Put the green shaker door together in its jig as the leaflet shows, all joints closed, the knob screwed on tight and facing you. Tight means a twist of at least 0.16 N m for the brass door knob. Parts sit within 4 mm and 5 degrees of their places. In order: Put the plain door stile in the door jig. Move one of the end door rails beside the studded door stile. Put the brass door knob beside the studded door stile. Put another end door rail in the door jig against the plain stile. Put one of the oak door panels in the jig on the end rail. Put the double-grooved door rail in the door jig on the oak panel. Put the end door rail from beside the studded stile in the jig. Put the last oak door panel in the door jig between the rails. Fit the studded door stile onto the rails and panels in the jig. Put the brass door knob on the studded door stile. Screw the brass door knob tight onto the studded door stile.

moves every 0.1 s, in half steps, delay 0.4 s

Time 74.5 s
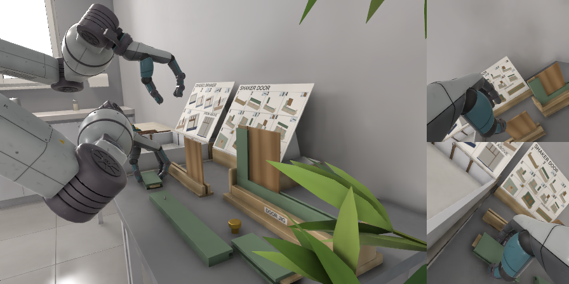C511 R439578493506599488591500540050t522522653i530592655m505593655e438543377 L467507461523597512415526455040t521472653i530412655m506412654e360487530

R513422482508504498500 L455496582502500499500
R526422459516508497500e534496459 L450498592e387476533
R551432427529512498500e543510410 L455498582
R571446400539516497500e541524369 L469498557
R582458382543520496500e529532343 L485498527
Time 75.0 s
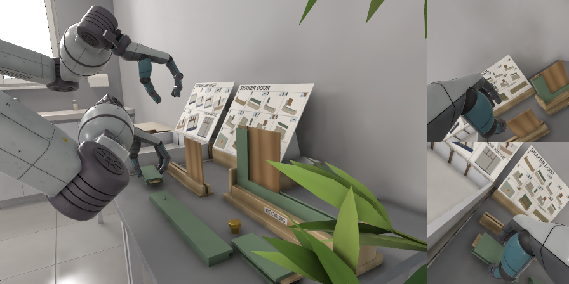C511 R440571492506599489592499540050t522522653i530592654m505592655e439542377 L463507468523597513415526455040t521472653i530412655m506412654e354486532

R584462380544522495500e517530339
R582462382546522495500e505524334
R581464385546522495500e497518332
R581462385546522495500e487510335
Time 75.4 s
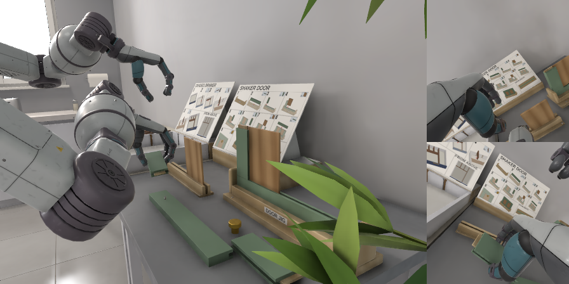C511 R450558478508599510595489531050t522522653i530591654m505592655e446543361 L455506483523596513415526455040t521472653i530412655m506412654e334482537

R581462385546522495500e477504338
R580464383548522494500e468498341
R580464383548522492500e461490345
R581464385548522492500t500516497i500491498e455486355
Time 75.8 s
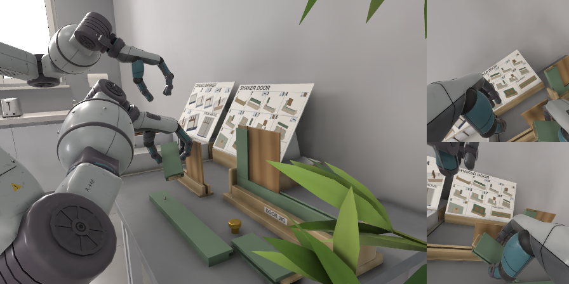C511 R465551458513592536597481514050t522522653i530591654m505592655e448548328 L455506483523596513415526455040t521472653i530412655m506412654e332482537

R581464387548522492500e449482367
R582470390548526494500e442488388
R588474395548530492500e437498414
R597486403546536493500e434520453
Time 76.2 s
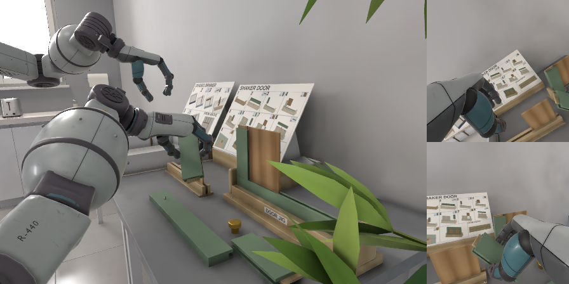C511 R481543436523576561597477492050t522522653i530591654m505592655e442548296 L455506483523596513415526455040t521472653i530412655m506412654e332482537

R604498413545542491500e432544495
R613510429543552491500e436568550
R617520445541560490500e447580595 L501500502
R614530462535562492500e461580630
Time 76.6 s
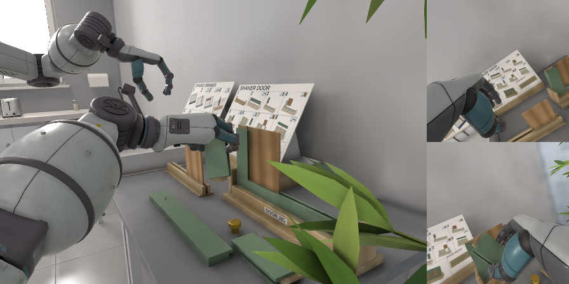C511 R501534413540549578592480465050t521522653i530591654m505592655e432545273 L455506483523596513415527455040t521472653i530412655m506412654e332481537

R606536477529560493500e480568644
R585530490522550496500
R559524495514536498500
R530514497508522500500
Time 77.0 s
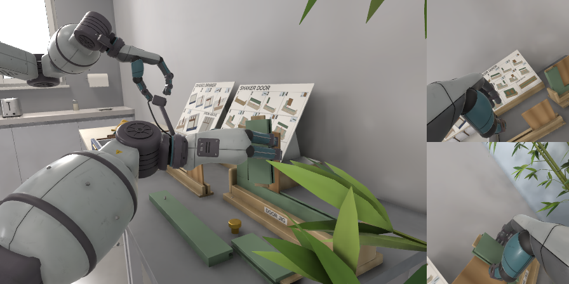C511 R522534400564527572576489436050t521522653i530591654m505592655e421555278 L455506483523596513415527455040t521472653i530412655m506412654e332481537

R510506499
hold
hold
hold
